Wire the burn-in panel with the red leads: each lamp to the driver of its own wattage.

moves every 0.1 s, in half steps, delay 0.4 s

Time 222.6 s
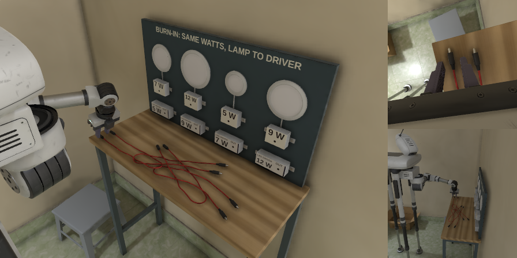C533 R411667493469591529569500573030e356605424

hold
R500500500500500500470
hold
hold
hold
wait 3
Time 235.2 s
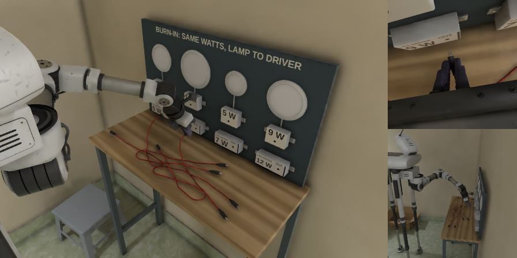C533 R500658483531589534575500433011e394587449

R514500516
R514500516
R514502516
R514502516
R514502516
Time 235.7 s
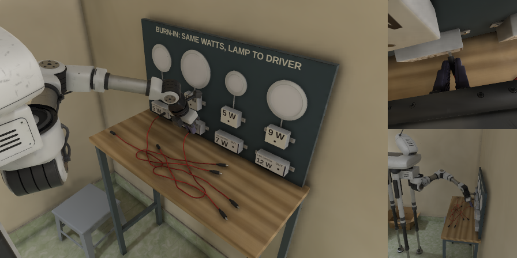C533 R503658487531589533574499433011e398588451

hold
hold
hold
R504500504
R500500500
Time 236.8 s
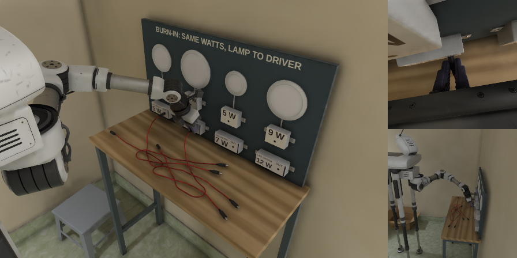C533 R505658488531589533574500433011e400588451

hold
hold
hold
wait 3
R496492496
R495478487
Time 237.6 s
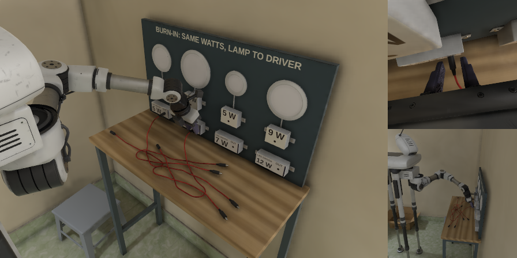C533 R505658488531589533574500433031e400588451

R499472472500502500500
R508476451500506500500
R518484434500516500500
R525490424500530500500
R528494419498544502500
R530496417498558502500
R530496417500566500500
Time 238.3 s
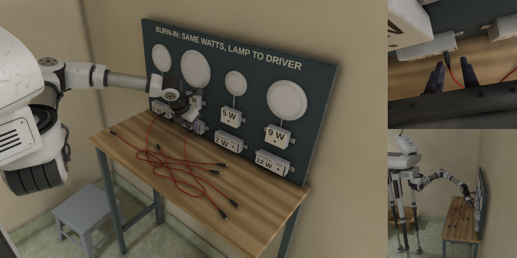C533 R504654484531589533574500432031e398585450

R530498417500568500500
R530498417498568500500
R532500417498568502500
R530500419500570502500
R532500419500570500500
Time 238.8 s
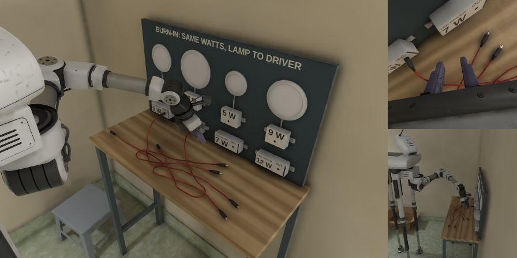C533 R512652462541589518540500408031e399585451

R530500419500568500500
R530502419500568500500
R530502417500568502500
R530502417500570502500
R529502421500566500500
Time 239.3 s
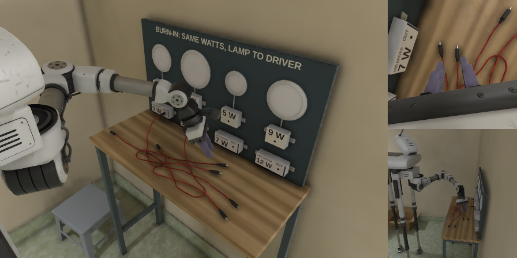C533 R520652441543590492480500402031e405590453

R527504427500558500500
R523510440500546500500
R515518457500530500500
R509518477500516500500
R503510490
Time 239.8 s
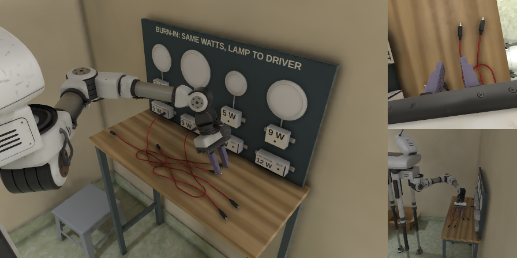C533 R528652421530590470428500430031e422596455

hold
hold
hold
hold
R505526491500494500500
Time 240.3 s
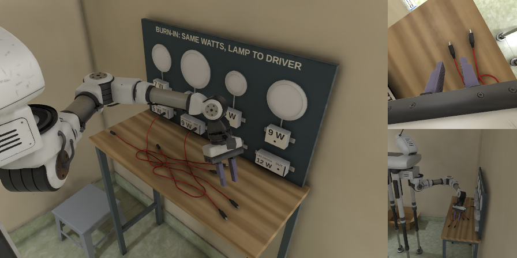C533 R532655411522590463413500450031e432599455

R512550479500490500500
R515564474500488500500
R515558476500488498500
R510546481
R508532487
R505516495
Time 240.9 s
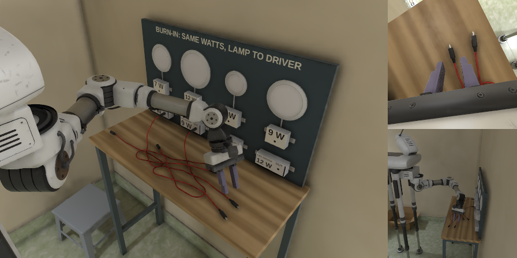C533 R534662408523590464416500446031e433601455

hold
R500502500
hold
R500502500500500500470
hold
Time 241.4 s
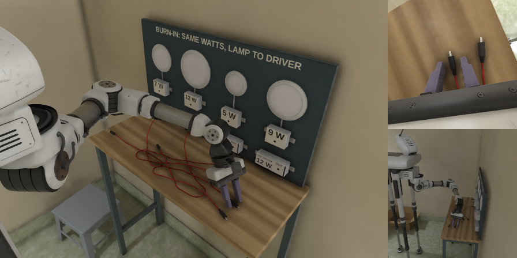C533 R536671405526590465418501442031e436605454

hold
hold
hold
hold
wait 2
R500492500
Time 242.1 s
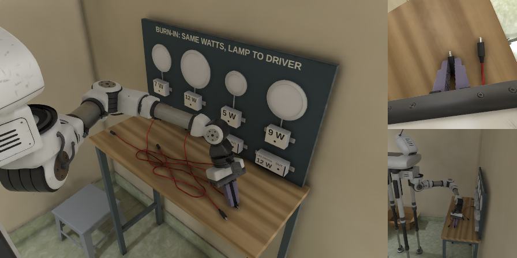C533 R536671405525590465418501442011e436605454

R500482500500498500500
R500472500500490500500
R502468500500480500500
R510466497500462500500
R519466496500444500500
R532472504500432500500
R542480517500428500500
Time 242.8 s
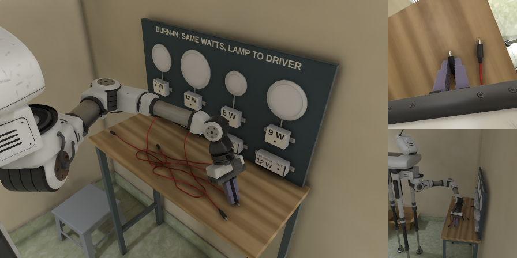C533 R536667405527590466421501439010e436604454

R547488526500426500500
R549490528500426500500e544480489
R549492528500424500500e550490488
R549492530500424500500e556494484
R547492532500424500500e563490479
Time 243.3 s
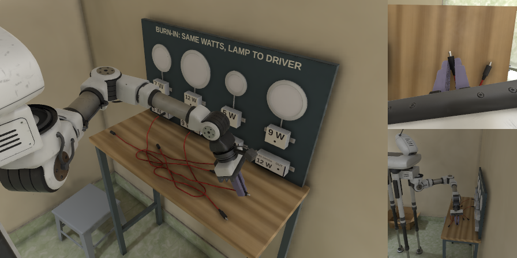C533 R543660407540590484462501407010e438594454

R545496529500424500500e563490477
R543496527500426500500
R541496525500428500500
R536498522500438500500
R528502517500452500500
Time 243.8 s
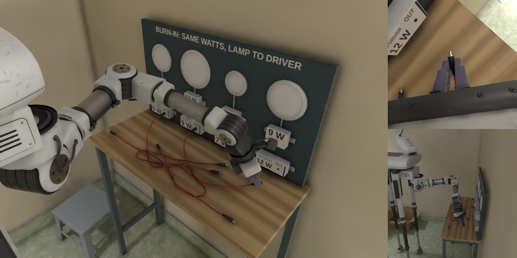C533 R555658414541590511527500404010e451591451

R522506515500472500500
R517506512500486500500
R509504507
hold
hold
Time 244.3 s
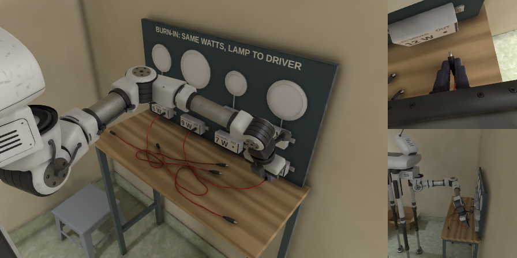C533 R564658420530591530572499431010e467590444

hold
R507500507
R514500516
R518500520
R518500518
R518498518
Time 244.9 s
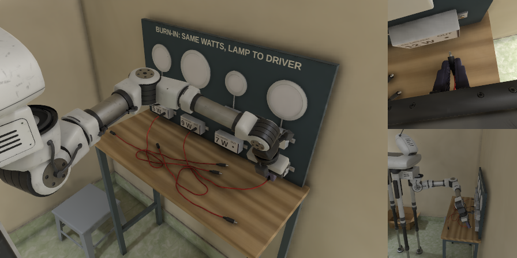C533 R566658421529591531574499433010e469591443

R516500516
R514500516
R514502516502500498500
R514502516
R514502516
